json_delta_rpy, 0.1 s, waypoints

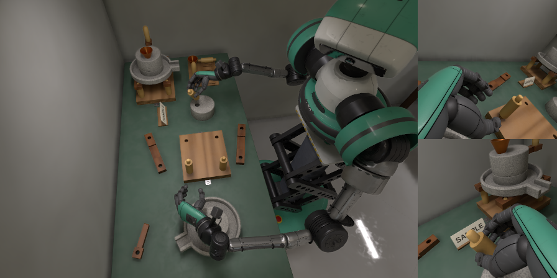R 481 -322 151, 61 42 -68, 61 -79 5, 24, tips 15 27 124, 21 66 125, 4 66 125, -12 64 122, -28 63 109. L 547 147 155, -24 -86 -44, -95 29 -5, 36, tips 15 -21 125, 21 -72 125, 4 -72 125, -12 -73 122, -28 -75 110. Base. Camera 548 490 976, -10 -55 -83, -98 17 0

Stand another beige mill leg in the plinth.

{"right": {"position": {"x": 28.4, "y": 84.0, "z": -10.4}, "rotation": {"roll": 9.1, "pitch": -12.5, "yaw": 10.5}, "grip": 0.09, "thumb": {"thumb_x": 0.1, "thumb_y": 28.9, "thumb_z": -11.0}, "index": {"index_x": -0.6, "index_y": -16.1, "index_z": -5.0}, "middle": {"middle_x": 0.4, "middle_y": -7.9, "middle_z": -3.2}, "ring": {"ring_x": -0.1, "ring_y": -5.0, "ring_z": -1.9}, "little": {"little_x": 0.1, "little_y": 0.0, "little_z": 0.0}}, "left": {"position": {"x": -0.7, "y": 0.0, "z": 0.2}, "rotation": {"roll": 0.1, "pitch": 0.5, "yaw": 0.0}, "grip": 0.36, "thumb": {"thumb_x": -0.2, "thumb_y": -0.1, "thumb_z": 0.0}, "index": {"index_x": 0.0, "index_y": 0.1, "index_z": 0.0}, "middle": {"middle_x": 0.0, "middle_y": 0.1, "middle_z": 0.0}, "ring": {"ring_x": 0.0, "ring_y": -0.1, "ring_z": 0.0}, "little": {"little_x": 0.1, "little_y": -0.5, "little_z": 0.0}}}
